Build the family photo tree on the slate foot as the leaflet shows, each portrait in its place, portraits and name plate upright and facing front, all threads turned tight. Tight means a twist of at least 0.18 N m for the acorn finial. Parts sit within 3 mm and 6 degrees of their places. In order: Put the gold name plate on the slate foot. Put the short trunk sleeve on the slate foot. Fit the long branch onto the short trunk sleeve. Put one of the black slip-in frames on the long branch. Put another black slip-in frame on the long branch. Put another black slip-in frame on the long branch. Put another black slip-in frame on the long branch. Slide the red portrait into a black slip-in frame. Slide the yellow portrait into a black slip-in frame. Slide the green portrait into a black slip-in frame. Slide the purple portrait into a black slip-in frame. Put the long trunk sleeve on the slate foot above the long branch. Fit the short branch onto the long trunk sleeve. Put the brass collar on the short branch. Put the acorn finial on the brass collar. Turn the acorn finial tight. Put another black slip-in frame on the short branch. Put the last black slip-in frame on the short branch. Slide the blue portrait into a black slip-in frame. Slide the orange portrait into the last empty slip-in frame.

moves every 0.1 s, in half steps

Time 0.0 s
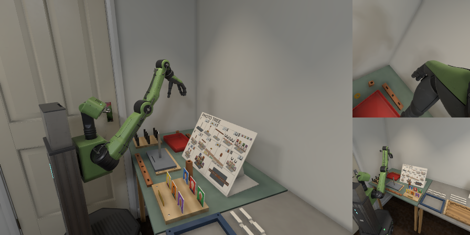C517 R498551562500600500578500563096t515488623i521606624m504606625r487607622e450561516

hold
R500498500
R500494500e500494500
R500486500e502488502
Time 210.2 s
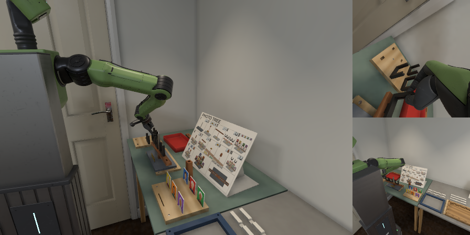C517 R457608539541589518468496594000t514536623i516554625m507543566r490538558e483525458

hold
hold
R501494498500500497500
R498486499498500496500
R500486500498502499500
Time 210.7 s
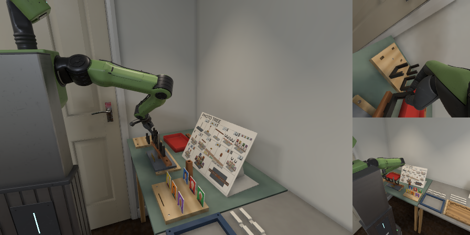C517 R457607538543589518467497594000t515536623i516554625m507543566r490538558e484524459

R503490502500506500500
hold
hold
hold
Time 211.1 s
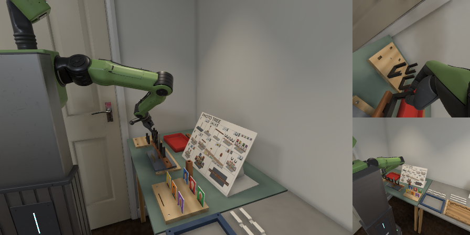C517 R457606539543589517470497595000t515536623i516554625m507543566r490538558e484521461

hold
hold
R496498502501498498500
R494496501
R496496499501498498500
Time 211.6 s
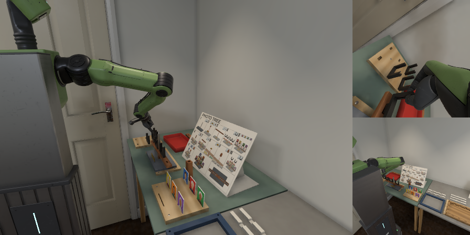C517 R457605539544588517469497595000t515536623i516554625m507543566r490538558e484522460

R497496500
R499498502501500498500
hold
hold
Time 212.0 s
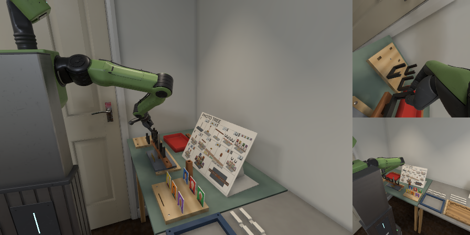C517 R457605539544588518469496595000t515536623i516554625m507543566r490538558e484523460

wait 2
R500500497
R498502496
R500502497
R501504498
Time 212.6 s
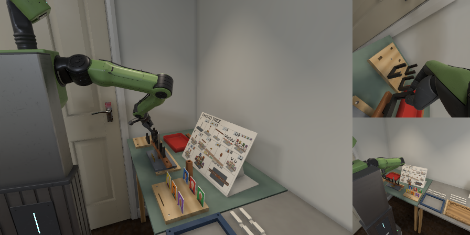C517 R456605539545588518469497595000t515536623i516554625m507543566r490538558e484524459

R502504501
R502506501
hold
R500504500
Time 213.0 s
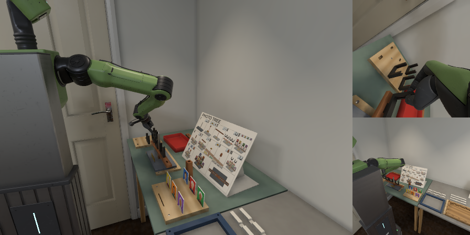C517 R457606539544588518469496595000t515536623i516554625m507543566r490538558e483526458

hold
hold
hold
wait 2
R498494499
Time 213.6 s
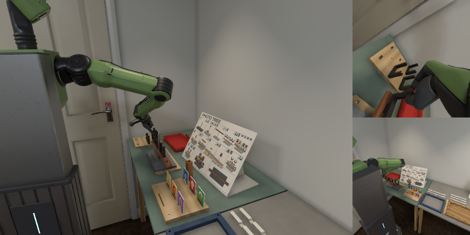C517 R457607539544588518469496595000t515536623i516554625m507543566r490538558e483527457

R497490500
R496490502500500497500
hold
hold
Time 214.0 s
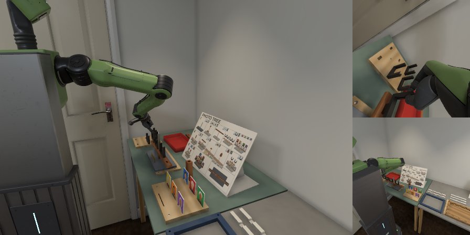C517 R456605539545587518469497595000t515536623i516554625m507543566r490538558e484525459

R500498500
hold
hold
hold
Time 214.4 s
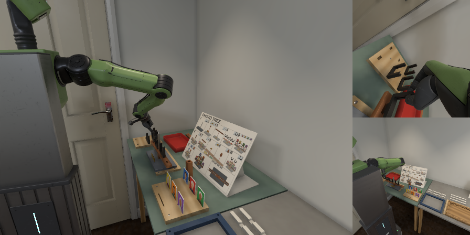C517 R456605539545587518469497595000t515536623i516554625m507543566r490538558e484524459

R498502499500498500500
R498504499
hold
R500504500
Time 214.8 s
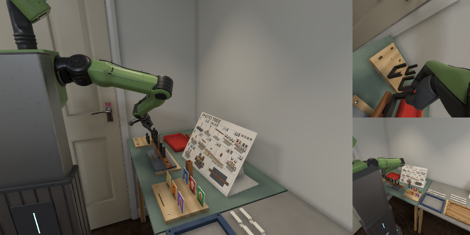C517 R456606539545587518468497595000t515536623i516554625m507543566r490538558e483525458

R502504501
R503504502
R502506501
R498506499
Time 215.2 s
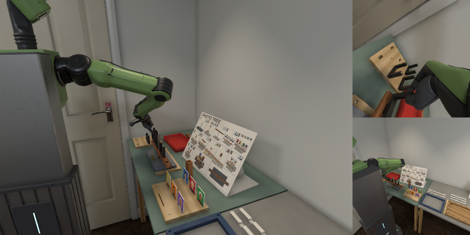C517 R457607539545587519468496595000t515536623i516554625m507543566r490538558e483527457

R498504499500500500500
hold
hold
hold
hold
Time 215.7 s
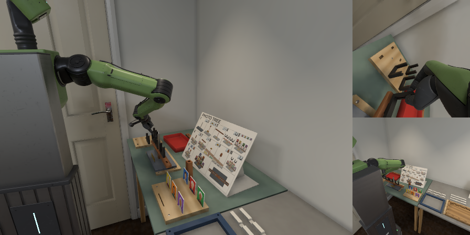C517 R457607539545587519468496595000t515536623i516554625m507543566r490538558e483529456

R500504500
R500508500502502501500
R500506500
R500504500
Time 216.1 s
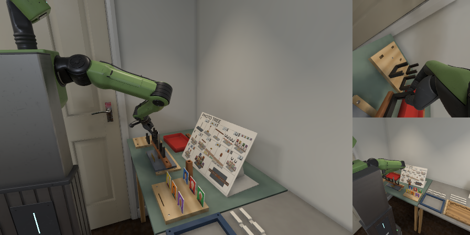C517 R457608539545587519469496595000t515536623i516554625m507543566r490538558e482532454

hold
hold
hold
R497500498500498500500
R494500498
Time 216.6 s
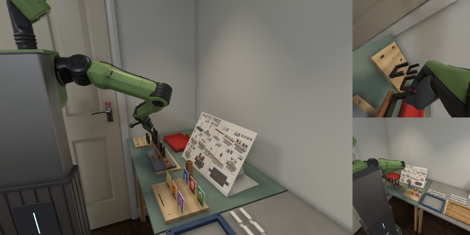C517 R456609539545587519468496595000t515536623i516554625m507543566r490538558e482532454

R496500499500498500500
hold
hold
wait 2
Rt501509497i501491496
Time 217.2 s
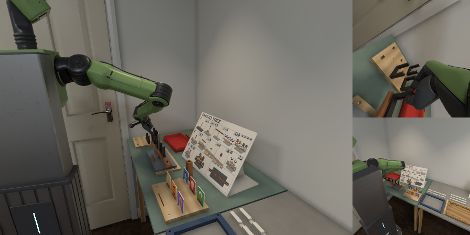C517 R456609539545587519467496594000t515536623i516554625m507543566r490538558e482532454

Rt500501500i500499500
Rt500499500i500501500
Rt500497500i500502500
Rt500496500i500503500
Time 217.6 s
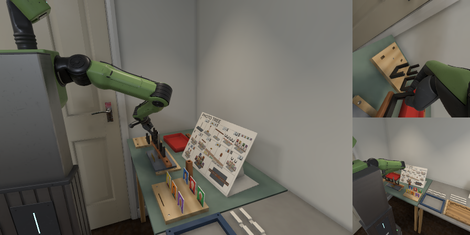C517 R456609539545587519467496594002t514533624i516556625m507543566r490538558e482532454

Rt500492500i499510500m500500502r500500502
Ri499510500m500499503r500501504
Rt501497500m500498504r500501505
Rm500499504r500501504
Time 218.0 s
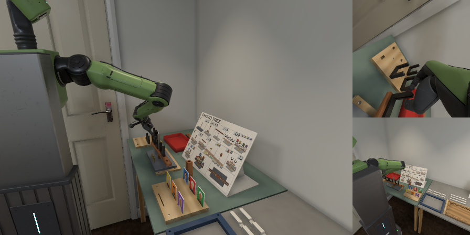C517 R456609539545587519467496594012t514527624i515566625m507542569r490539562e482532454

Rr500501503
Rr500501502
Rm500501502
R497486498500502497500
R492464497497502493500
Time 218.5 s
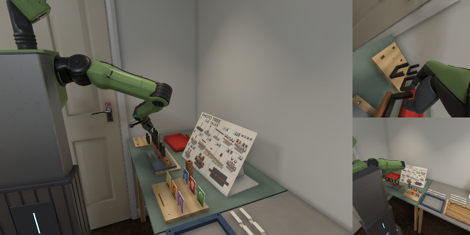C517 R456608539545587519468496595012t515527624i515567625m507542573r490540565e482531454

R497446508502504487500t500500501m499501501r500500501
R512442528508508479500
R527452546512510476500
R531472554509510480500
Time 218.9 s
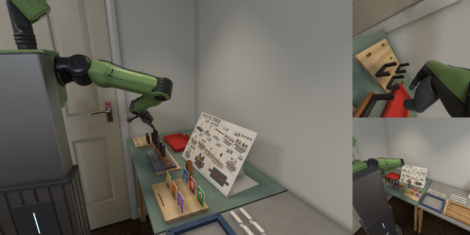C517 R459597544557580520472496596013t515527625i515567625m506543574r490540566e482529459

R523490558506508485500
R505500562504504488500
R485504566500500493500
R472504564498496496500
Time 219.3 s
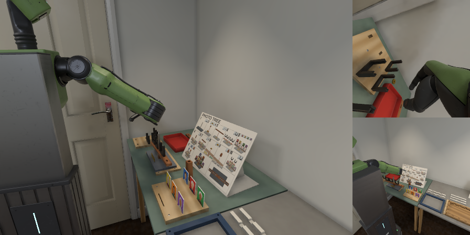C517 R461596556565574520475496597013t515527625i515567625m506543574r490540566e470554458

R464504558497494498500
R465502546497494498500
R472502532498494499500
R487500515
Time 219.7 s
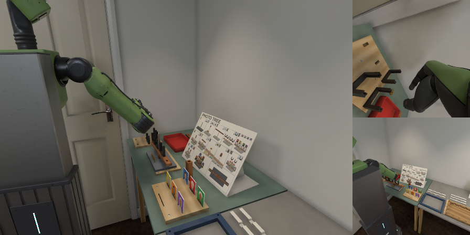C517 R453597566565573520471499596013t515527625i515567625m506543574r490540566e457567465

R499500502500500500500
hold
hold
R497500500 B498500495
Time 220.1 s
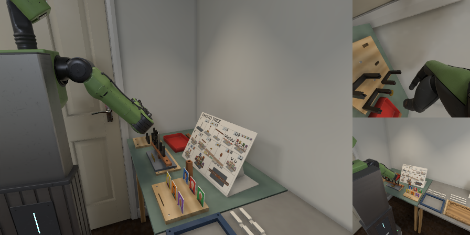C517 R453597566565573520471499596013t515527625i515567625m506543574r490540566e456567466

B494500482
R501498498 B487500464
B481501449
R503498492 B477501438
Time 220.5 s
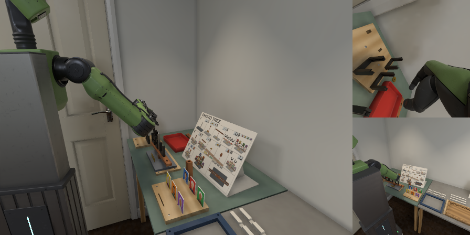C517 R467597553566573514480499598013t515527625i515567625m506543574r490540566e460567452

R501498494 B476501435
B477501438
B480501446
B486501460
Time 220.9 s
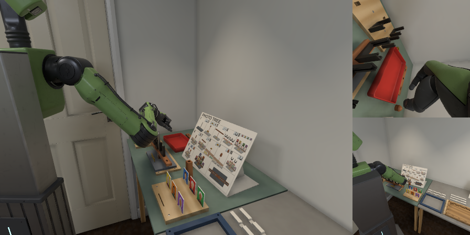C517 R489597522568573502498498600013t515527625i515567625m506543574r490540566e465567424

B492500479
R498502506 B498500500
R498502508 B500500519
R498500506 B501500537
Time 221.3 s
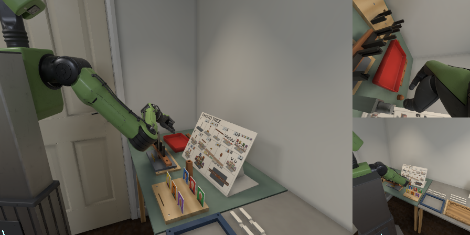C517 R491597518568574501500499600013t515527625i515567625m506543574r490540566e465567421

R497498503 B500500552
B500500562
B500500567
R497500501 B500500568
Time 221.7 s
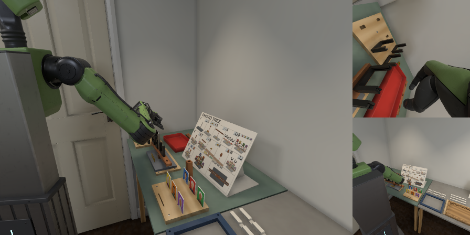C517 R470597538567574513483499599013t515527625i515567625m506543574r490540566e461567438

B500500563
B500500553
B500500539
R501500498 B500500523
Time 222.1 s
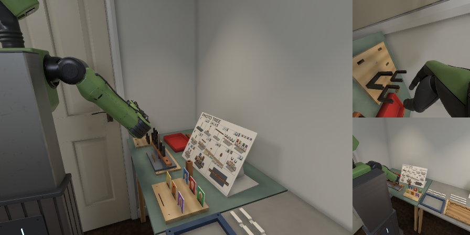C517 R448597554564574523467499595013t515527625i515567625m506543574r490540566e455567453

hold
R504500498
hold
hold
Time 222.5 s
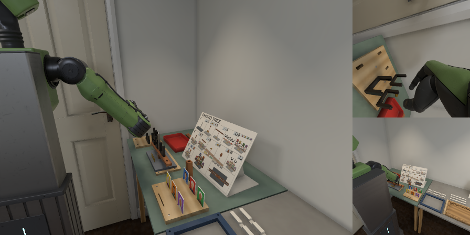C517 R446597555564573524466499594013t515527625i515567625m506543574r490540566e454567455

hold
R502518501499500502500
R504536501498500503500
R506546499498500506500
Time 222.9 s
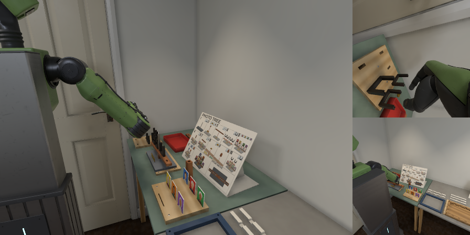C517 R447601555563574523466499594013t515527625i515567625m506543574r490540566e454568454

R505546497498500506500
R504538495
R502528497498500503500
R500514500
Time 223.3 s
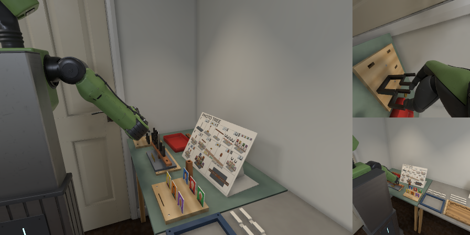C517 R448609554560577522466500594013t515527625i515567625m506543574r490540566e452570452

hold
hold
R498500499
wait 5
R499498502
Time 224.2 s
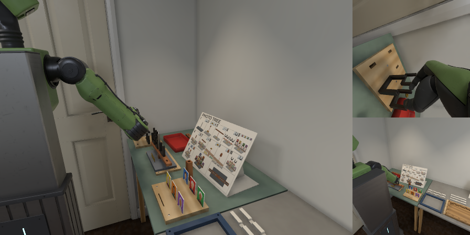C517 R447610554560577522466500594013t515527625i515567625m506543574r490540566e452570452

hold
hold
hold
R500518500500500503500
R500538500499500504500
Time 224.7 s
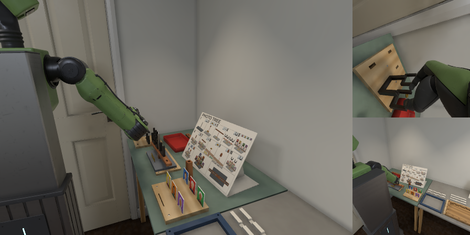C517 R447611555559577522466499594013t515527625i515567625m506543574r490540566e451570452

R501546498496500505500
R500542500498498503500
R500532500
R500522500500500503500
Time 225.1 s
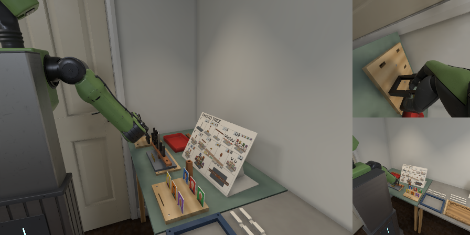C517 R447619555557579521466500594013t515527625i515567625m506543574r490540566e448573452

hold
hold
R498500499
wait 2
R500500500
Rt500505500i500496500
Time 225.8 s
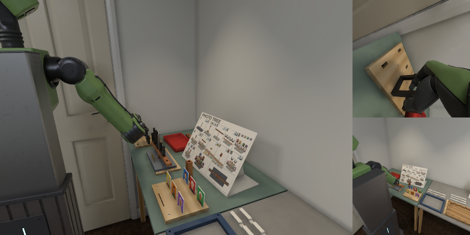C517 R447621554557580521466500594013t515527625i515567625m506543574r490540566e448573452

Rt500506500i500495500
Rt500506500i500495500
Rt500506500i500495500
Rt500505500i500495500
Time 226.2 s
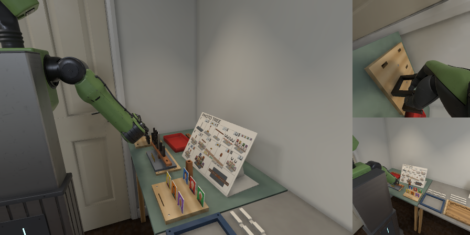C517 R447621555557580521466500594003t515534625i516561626m506543574r490540566e448573452

Rt500506500i501495500
Rt500506500i501494500
Rt500504499i500496499
Rt501511495i501489495m500500498r500500498
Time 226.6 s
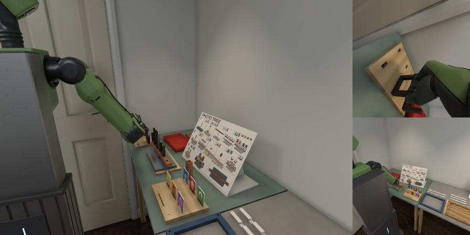C517 R447621555557580521466500594000t515537626i516558626m506543574r490540566e448573452

Rt502519492i503482492m501500497r500500497
Rt503521491i504481492
Rm500500497r500500497
Rm500500497r500500497
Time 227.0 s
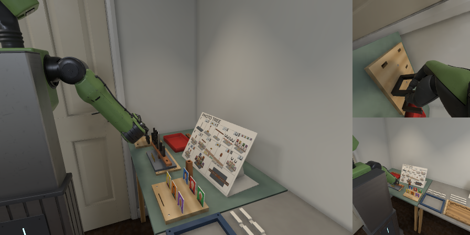C517 R447621555557580521466500594000t517539624i521557626m507544571r490540563e448573452

Rt500519492m500500497r500500497
Ri498481491m500500497r500500497
Rt500519492r500498498
Rm500500498
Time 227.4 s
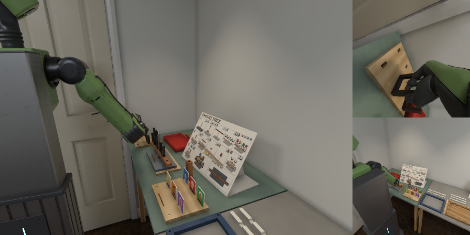C517 R447621555557580521466499594000t516538624i525556625m506544567r490540559e448573452

Ri494481491
Rt502520492
hold
Rt503520492i491485493
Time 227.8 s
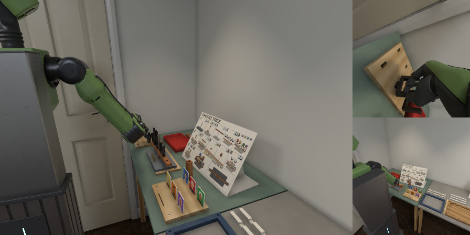C517 R448621555557580521466499594000t515546621i525547622m506544566r490538559e448573452

Rt503512495i494494497
hold
hold
hold
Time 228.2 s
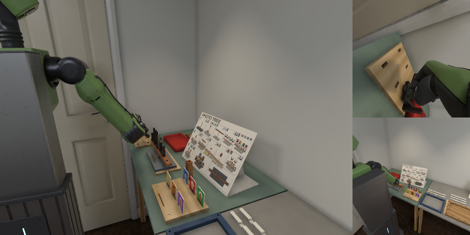C517 R447621554557580521466500594000t510551620i519547622m506544566r490538559e448573452

hold
hold
R500490500e499490502
R500474500e499474502
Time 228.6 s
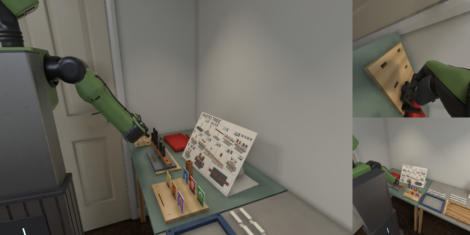C517 R447619555557580521466500594000t510551620i519547622m506544566r490538559e448572452

R500456500e502460501
R500448500e502456501
R500448500e502454501
R500454500e500456500
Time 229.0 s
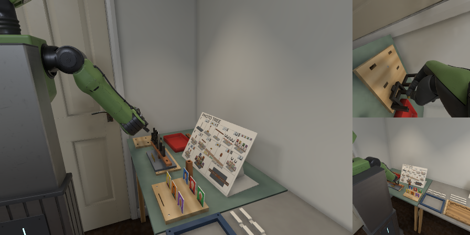C517 R447609555557580521466499594000t510551620i519547622m506544566r490538559e448563452

R500466500e496460499
R500484500e494476501
hold
hold
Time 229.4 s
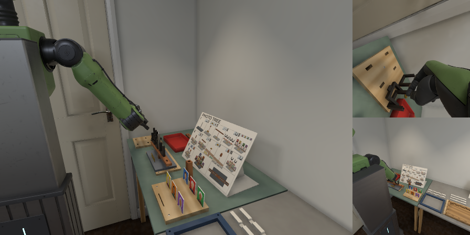C517 R447606555557580521466500594000t510551620i519547622m506544566r490538559e448558452

hold
hold
hold
R498490499e500490500
R498476499e500476500
